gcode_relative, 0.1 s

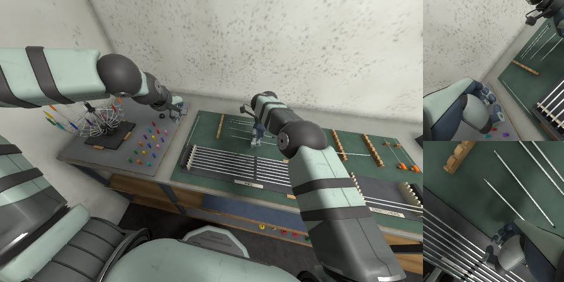R 505 -79 61, -89 12 -44, 42 -14 -90, 2, tips 15 29 91, 15 51 92, 5 36 62, -8 34 55. L 475 211 204, 0 0 -100, -100 0 0, 2, tips 14 -29 91, 15 -51 92, 5 -37 62, -8 -34 55. Base. Head 12 52. Camera 129 17 557, 60 13 -79, 21 -98 0

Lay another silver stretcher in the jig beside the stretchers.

T1 G91 G1 X6.8 Y-1.5 Z2.0 A-0.4 B-3.8 C-0.1 S2.2
T2 G91 G1 X0.0 Y0.0 Z0.0 A0.0 B0.0 C0.0 S2.5
